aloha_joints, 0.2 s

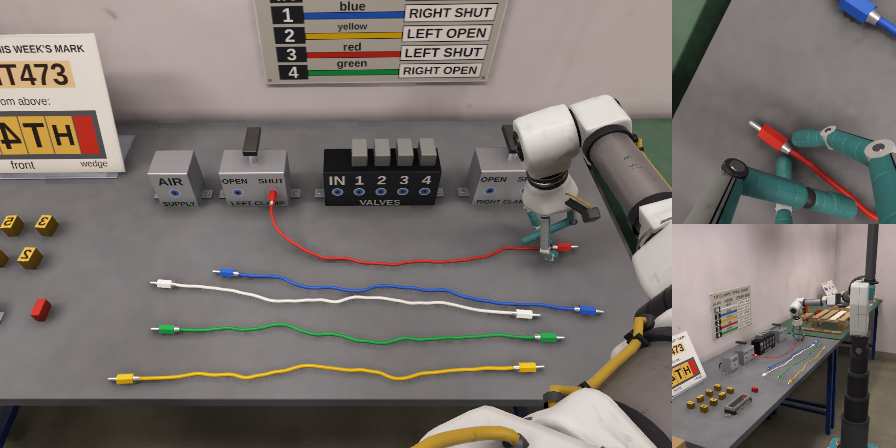R joints 42 61 -43 61 -133 82 91, 514 -663 865, -4 -38 -92, 9 92 -38, 43, tips 0 53 154, 14 7 200, -13 8 200. Torso joints 468. Base. Camera 40 -193 1594, 62 -7 -78, -13 -99 -2
[0.737, 1.068, -0.746, 1.066, -2.322, 1.438, 1.586, 0.25, 0.000, 0.053, 0.154, 0.014, 0.007, 0.200, -0.013, 0.008, 0.200, 0.468, 0.000, 0.000, 0.000]

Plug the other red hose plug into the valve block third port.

[0.734, 1.066, -0.746, 1.054, -2.322, 1.426, 1.579, 0.25, 0.000, 0.053, 0.155, 0.014, 0.007, 0.200, -0.014, 0.008, 0.200, 0.468, 0.000, 0.000, 0.000]
